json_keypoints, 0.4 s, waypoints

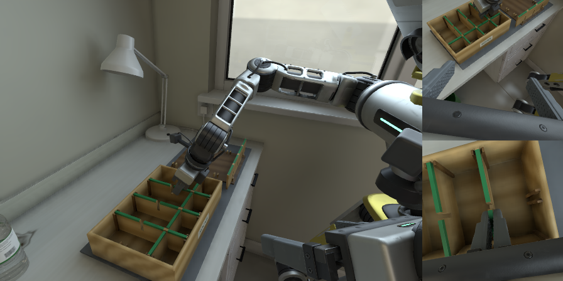R 560 -72 66, 43 -13 -89, -29 -96 0, 5. L 329 228 267, 38 -66 -65, -91 -39 -14, 110. Camera 449 420 492, 4 -88 -47, -100 -7 4
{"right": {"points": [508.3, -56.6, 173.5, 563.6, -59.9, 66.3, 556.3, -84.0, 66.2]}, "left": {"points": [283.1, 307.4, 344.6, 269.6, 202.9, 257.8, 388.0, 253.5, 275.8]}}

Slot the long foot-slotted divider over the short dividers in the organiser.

{"right": {"points": [507.5, -56.2, 177.4, 564.8, -52.3, 70.1, 553.2, -90.8, 70.0]}, "left": {"points": [283.3, 307.3, 344.5, 269.7, 202.9, 257.8, 388.1, 253.5, 275.7]}}
